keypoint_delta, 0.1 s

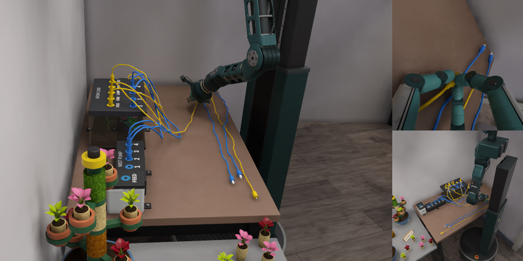R 67 711 1729, -7 57 82, 85 -40 35, 5, tips 0 -14 151, 3 2 146, -13 7 151. Base. Camera 1529, 4 45 89, 100 -8 0

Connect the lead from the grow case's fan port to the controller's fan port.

R479477513491490504483497500t500505498i502501502m507496497 B500500500
